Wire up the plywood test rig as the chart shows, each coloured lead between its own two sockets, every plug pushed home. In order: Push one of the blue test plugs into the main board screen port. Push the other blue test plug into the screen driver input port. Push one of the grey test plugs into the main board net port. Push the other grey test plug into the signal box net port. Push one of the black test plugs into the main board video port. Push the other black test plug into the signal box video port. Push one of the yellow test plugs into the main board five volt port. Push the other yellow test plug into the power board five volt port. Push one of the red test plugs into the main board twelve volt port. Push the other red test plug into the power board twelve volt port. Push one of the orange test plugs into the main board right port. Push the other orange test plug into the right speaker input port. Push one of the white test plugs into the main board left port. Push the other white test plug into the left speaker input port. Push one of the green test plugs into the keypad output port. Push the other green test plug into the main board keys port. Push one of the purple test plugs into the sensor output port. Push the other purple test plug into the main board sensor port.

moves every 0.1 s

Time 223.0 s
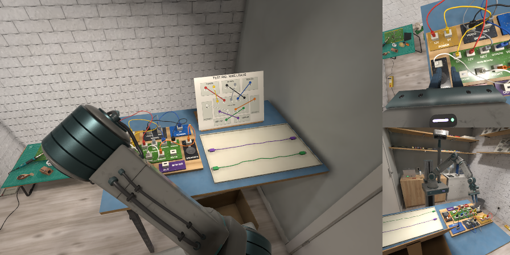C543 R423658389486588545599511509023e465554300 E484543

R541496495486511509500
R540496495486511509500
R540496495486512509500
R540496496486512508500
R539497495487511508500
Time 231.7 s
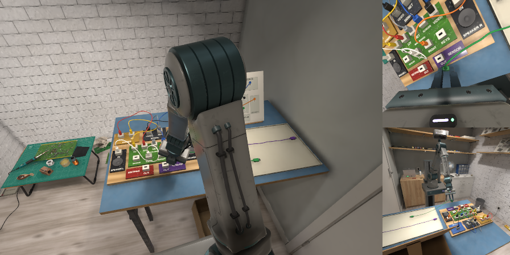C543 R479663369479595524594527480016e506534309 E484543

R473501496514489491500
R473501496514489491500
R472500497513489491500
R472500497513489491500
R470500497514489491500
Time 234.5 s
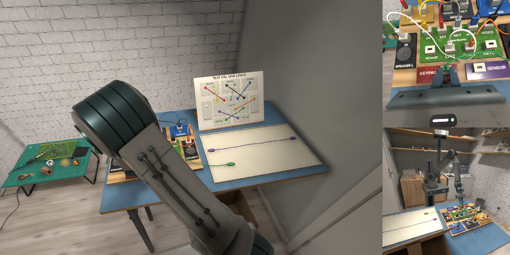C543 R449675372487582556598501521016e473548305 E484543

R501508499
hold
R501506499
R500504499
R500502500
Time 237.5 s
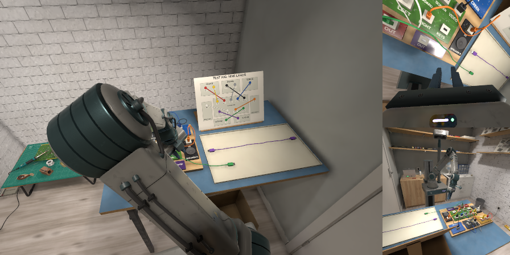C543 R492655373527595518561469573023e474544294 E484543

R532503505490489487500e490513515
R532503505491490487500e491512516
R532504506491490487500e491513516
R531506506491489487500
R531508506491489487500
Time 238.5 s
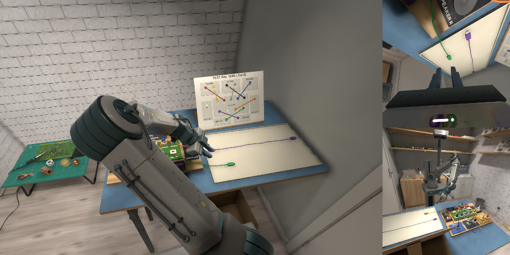C543 R525661379564576507513481597023e464560312 E484543

R530511506491489487500
R530512507491489487500e485532515
R529514507492490487500e485535516
R526518506493491489500e487536516
R522523505494493492500e491536517
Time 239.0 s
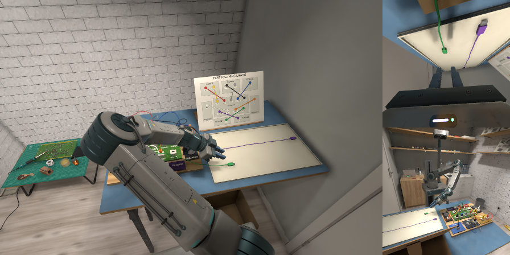C543 R540669383579561509491496600023e458577321 E484543

R517526503497496495500e493531514
R510526502499497497500
R506522501
R503517501
R502510501500500500500
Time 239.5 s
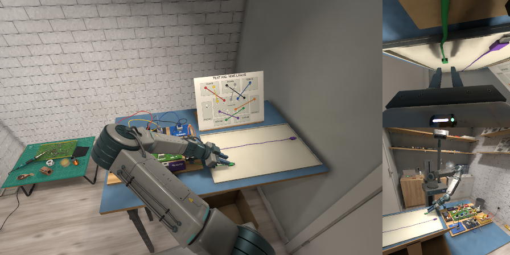C543 R545681384581557511487500599023e456590327 E484543

R501504500
hold
R500501500
hold
R500500500
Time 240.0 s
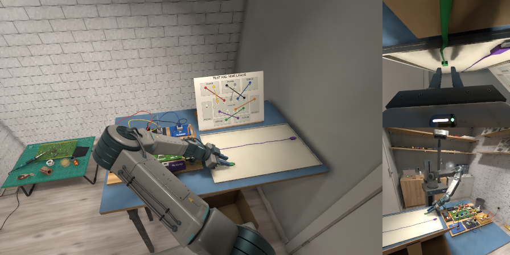C543 R545683384581557511487500599023e455591327 E484543

hold
hold
R501500500
R503501499
R505502499
R505502499
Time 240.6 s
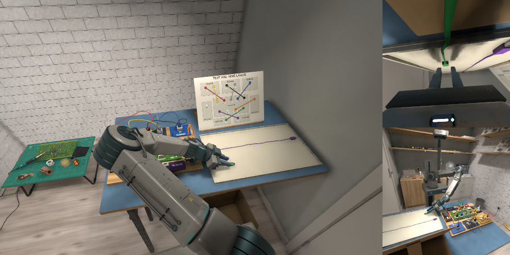C543 R547683384581557511487500599023e456591328 E484543

R505503500
R505503500
R504503501
R504503501
R504503501
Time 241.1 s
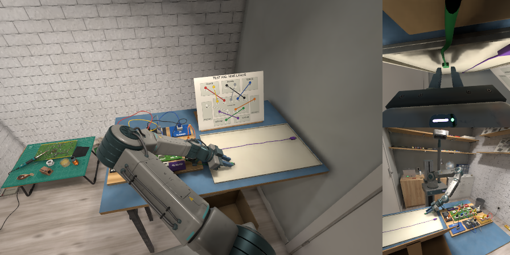C543 R549684384581557511487500599023e456593329 E484543

R504503500
R503504500
R502505500
R501506500
R500506500
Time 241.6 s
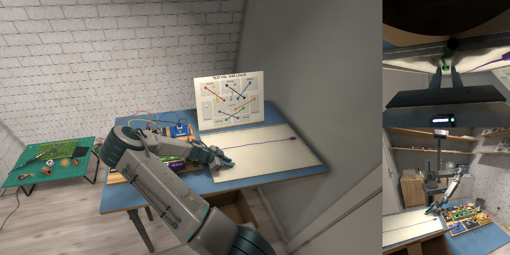C543 R550687384581557511487500599023e457595331 E484543

R500504500
R500500500
hold
hold
hold
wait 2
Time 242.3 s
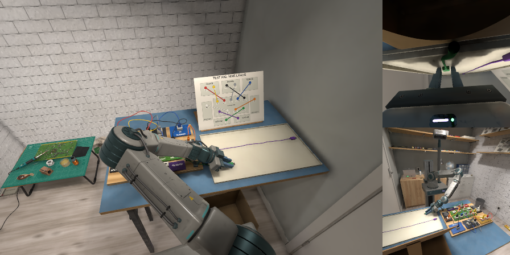C543 R550687384581557511487500599023e457595331 E484543

R500500500500500500477
hold
hold
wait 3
R499491500502503503500
R498481499504506507500
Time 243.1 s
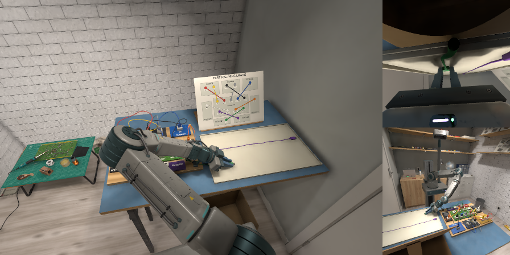C543 R550686384581558511488499599016e458593331 E484543

R495474499506508510500
R490474499508509511500
R486477499509511512500
R484481500509511513500
R482484500509511513500
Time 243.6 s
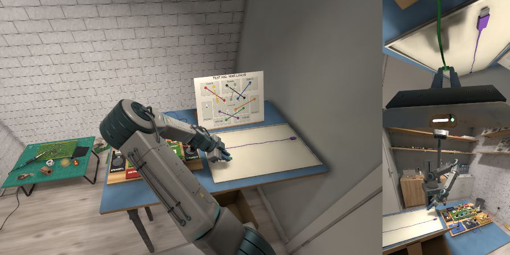C543 R544673384569572507507484598016e467570328 E484543

R480485500509510512500
R480485500509510512500
R480486501509510513500
R480487501508511513500
R479488501508511512500
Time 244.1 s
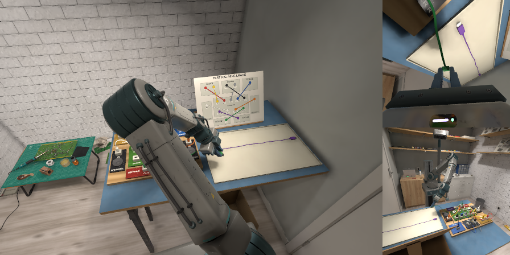C543 R534666384552585508530473591016e476555321 E484543

R478490501509511512500
R478491501509510513500
R477492501509510513500e511484488
R477493502509510513500
R475495502509511512500
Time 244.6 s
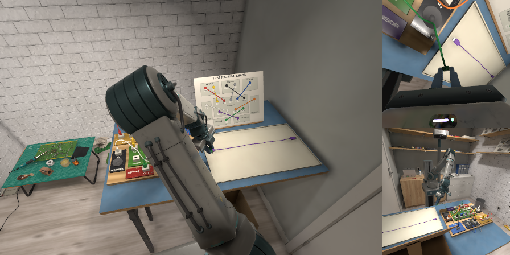C543 R522661385534593514553469579016e483547315 E484543

R476496502509511512500
R475498502509510513500
R475498502509510513500
R475499503509510513500
R475500503509510512500
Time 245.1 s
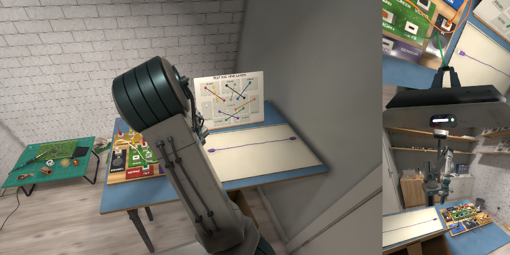C543 R508660386516596525574472561016e488541311 E484543

R474501503509510512500
R474501502509510513500
R474501502509510513500
R475500503509510513500
R474502503509510513500
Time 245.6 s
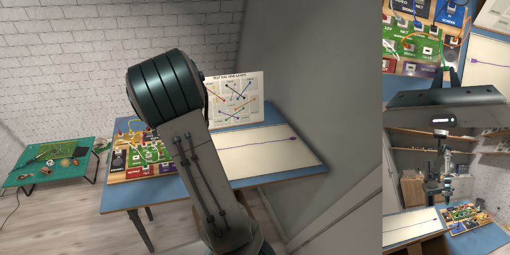C543 R495660387501592539589482542016e494538309 E484543

R474503504509511512500
R474505505509511512500
R474508506509510512500
R478514511508508511500
R481520515506505508500
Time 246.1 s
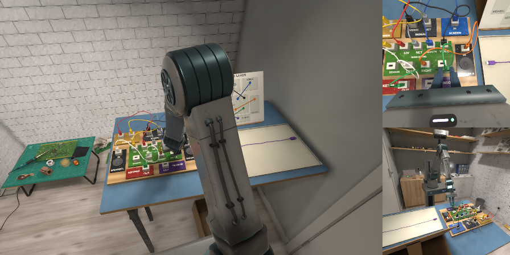C543 R482664390491584553597497522016e505539319 E484543

R487520515503503505500e510518531
R494515510
R499509505
R499505503
hold
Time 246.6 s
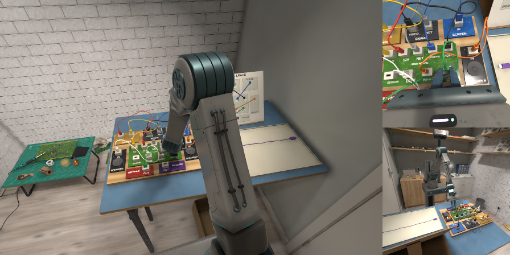C543 R478671395489582556598500519016e507544329 E484543

hold
hold
hold
hold
R500501500500499500500
R501504500499498500500
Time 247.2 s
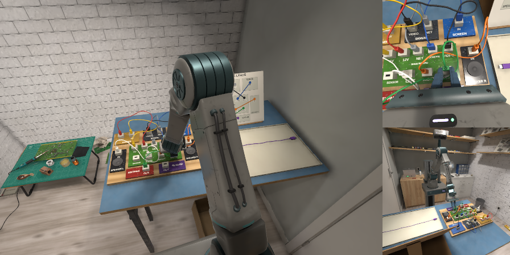C543 R478671395488582556598500520016e507545329 E484543

R501506500
R500506500
R500505500
R500505499
R500507499
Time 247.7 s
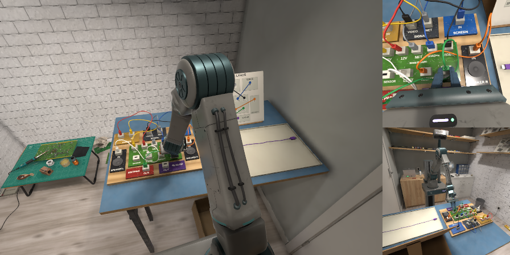C543 R478674395487582555598501521016e508546332 E484543

R500508499
R501509500
R501510500
R501511500
R500509499
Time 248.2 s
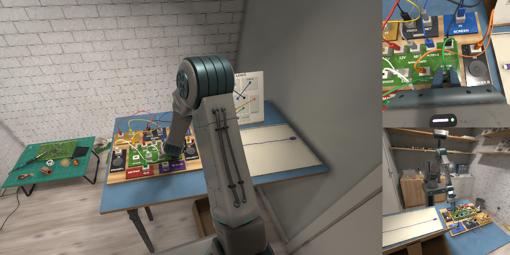C543 R478676395487582556598501521016e509548334 E484543

R500508499
R500506499
R501504499
R501502499
R501501499
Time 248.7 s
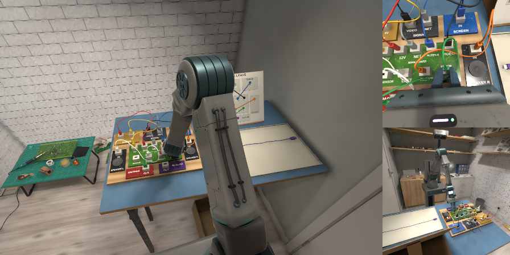C543 R478675395487582556598501521016e509547333 E484543

hold
hold
R500501499499500499510
hold
hold
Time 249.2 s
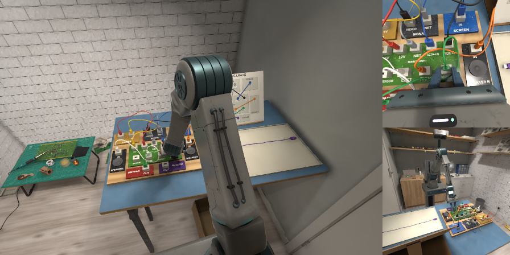C543 R478676395488583555598500521026e508547333 E484543

hold
R501493499499501501500
R501483495497503502500
R504473492495505504500
R506467490492507505500
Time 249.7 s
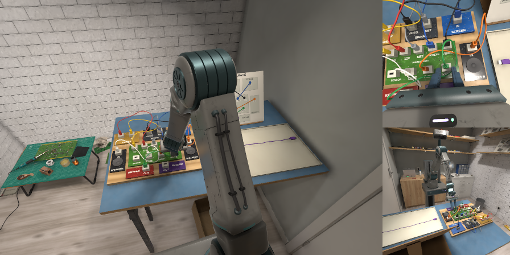C543 R480668393487585551599505516026e508543327 E484543

R510467492489509507497
R512472496488510509500
R516481501487511509500
R520489505487512508500
R521493505487512508500
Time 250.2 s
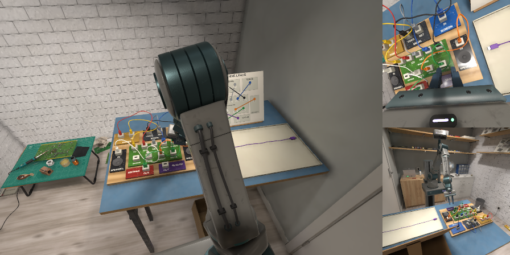C543 R487657392482593534598521494023e502537314 E484543

R521495505487512509500
R522496506487511509500
R521497506487511508500
R520497506487511508500
R520498506487512509500
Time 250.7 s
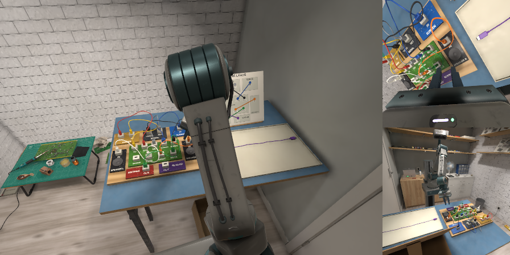C543 R498655395473595515590531468023e505539321 E484543

R520500506487512509500
R520502506487511509500
R519502506487511509500
R519504506487511509500
R519505505487512509500
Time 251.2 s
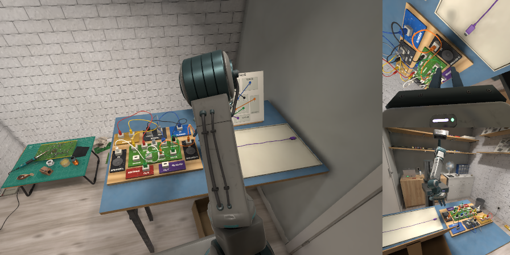C543 R508656398459591500575533443023e510546332 E484543

R518506505487512509500
R518507506487511509500
R518509506487511509500
R517510506487512509500
R517510506487512509500e516524523
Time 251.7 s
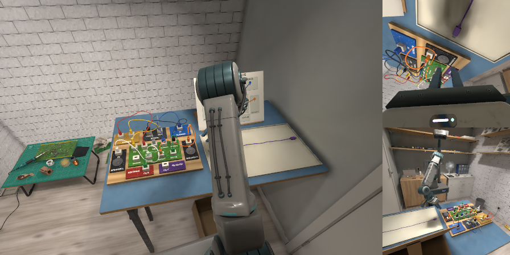C543 R518660402444582489555527421023e518556345 E484543

R517510506487511509500
R517511506487511509500
R517512506488512509500
R517512506488512508500
R517513507487511509500
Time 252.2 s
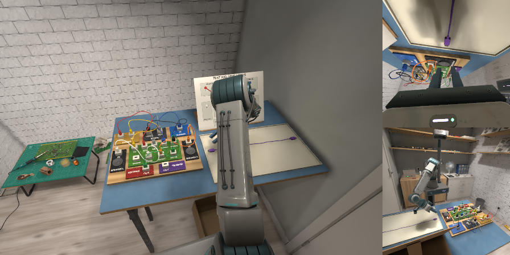C543 R527666405430569484534514407023e529570355 E484543

R516517507487511509500
R514522506488511508500
R509525504491509506500
R503526503494505504500
R500523501497503502500
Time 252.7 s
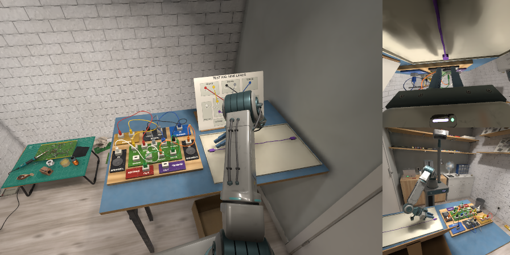C543 R531678408420558484520500402023e539586362 E484543

R498517500
R498510499
R499505500
hold
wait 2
R499500499
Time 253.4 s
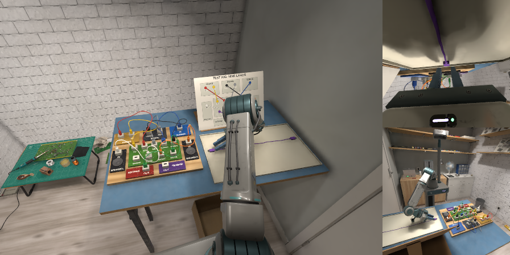C543 R531682408420558485519500402023e540589363 E484543

R498501499500499500500
R496502499500498500500e495504502
R495503499
R495503499
R496503499
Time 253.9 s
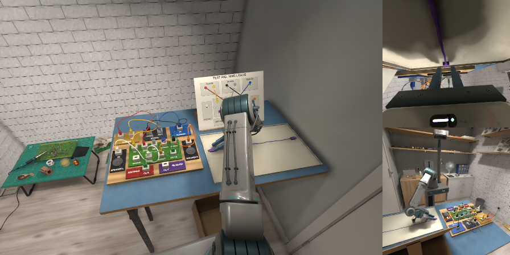C543 R529682407420558483520500402023e538590364 E484543

R496503499
R495503499
R496503499
R497504499
R498504500
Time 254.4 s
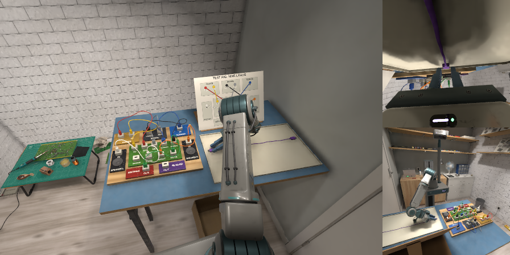C543 R527684407420558483520500402023e537590364 E484543

R499504500
R499505500
R500506500
R500504500
R500500499
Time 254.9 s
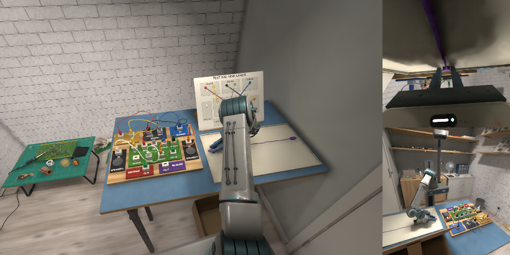C543 R527686407420557483520500402023e538592365 E484543

hold
R500500500
hold
hold
hold
R500500500500500500477
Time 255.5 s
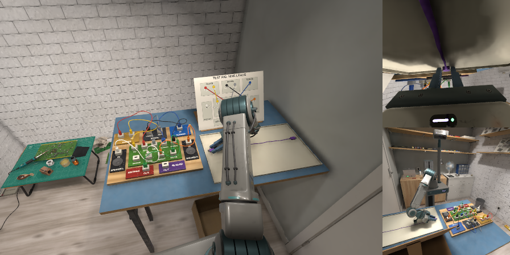C543 R527686407420558483520500402023e538591364 E484543

hold
hold
hold
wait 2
R500489500503498499500
R499478499505495497500
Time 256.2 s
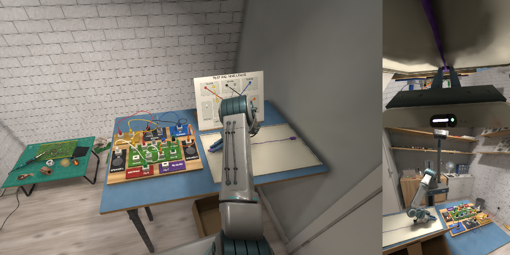C543 R527685406420558483521501402016e537590364 E484543

R496470496509492494500
R491469492511490492500
R487471490513489491500
R486476489513489491500
R486479489512489491500
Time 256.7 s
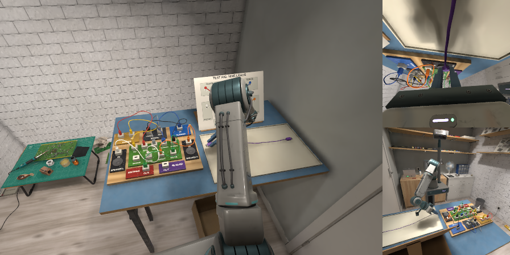C543 R522670403432572484539517409016e527570356 E484543

R486480489512489491500
R485481488513488491500
R484482488513488492500e477471474
R484483489513489491500
R483485489512489491500
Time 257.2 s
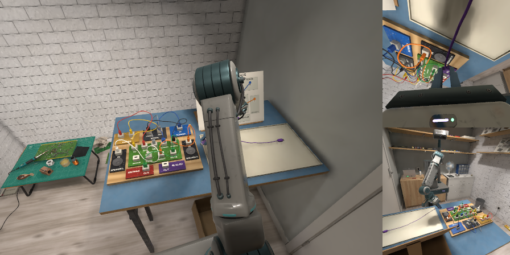C543 R514660396447584491559529425016e516554342 E484543

R483486487512489491500
R482488487513489491500
R481490487513489491500
R481492487513489491500
R481494487513489491500
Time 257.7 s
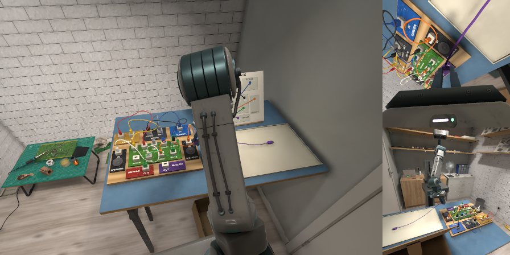C543 R505655390462592503577533446016e509541326 E484543

R480495486513489491500
R478497486512489492500
R478498486512489492500
R479500486513489491500
R478500485513489491500
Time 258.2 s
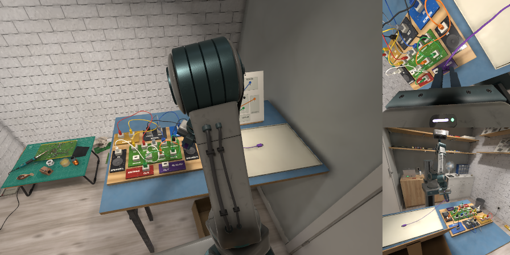C543 R494653382474595519591530471016e507534311 E484543

R478500485513489491500
R478501486513489491500
R477501485513489491500
R477501485513489491500
R477502486513489491500
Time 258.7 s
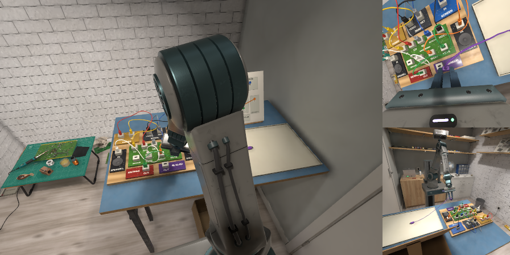C543 R483654375483592535598520494016e504531300 E484543

R478506488513489491500
R479513493513489491500
R482520498512489492500
R488528506510491494500
R492531512507494496500
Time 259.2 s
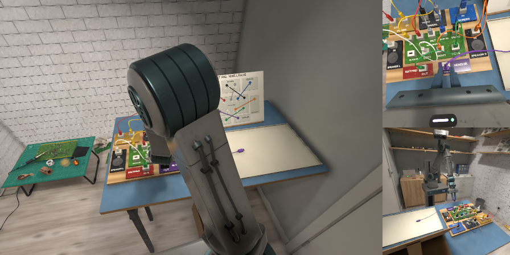C543 R472662372488583554598502517016e496535304 E484543

R494527513504497498500
R497518510
R499509505e499507514
R500504503
hold
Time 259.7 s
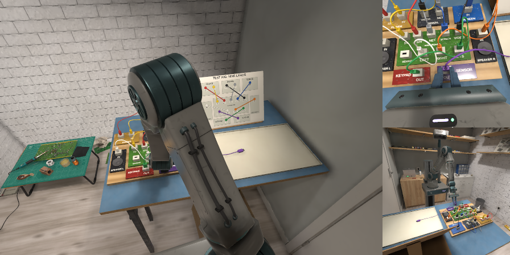C543 R471671376488582557598500520016e492541314 E484543

R500501500500499500500
hold
hold
hold
hold
R501501501
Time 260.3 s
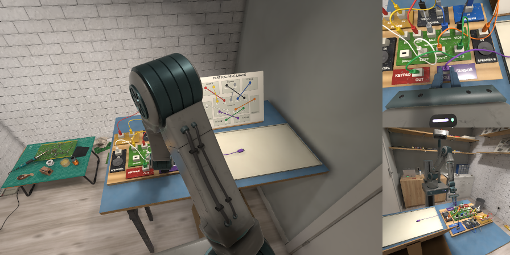C543 R471671376488582557598500521016e492541315 E484543

R501503501
R501505501499500500500
R500505500
R500505500
R500505500
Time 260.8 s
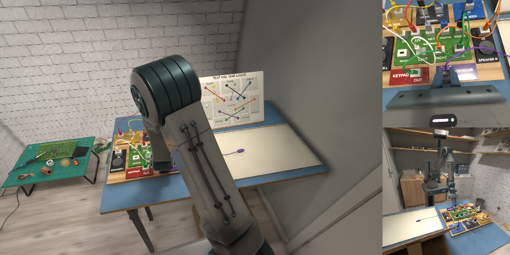C543 R471673377488582556598500521016e492543317 E484543

R500505499
R500506499
R500507499
R501508500
R501509500
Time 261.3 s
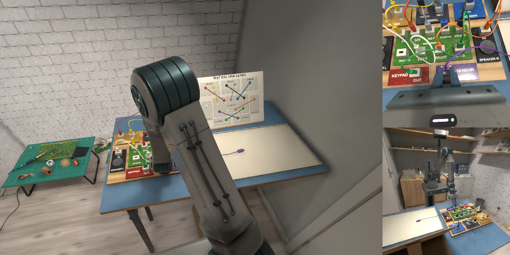C543 R471675377488581557598501521016e491544319 E484543

R501511500
R501509500499500499500
R501509499
R501507499
R501505500
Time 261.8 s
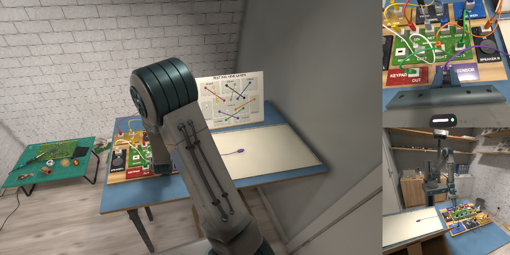C543 R471676377488581558598500521016e490545320 E484543

R501503500
R501501500
hold
hold
R501501499499500500510
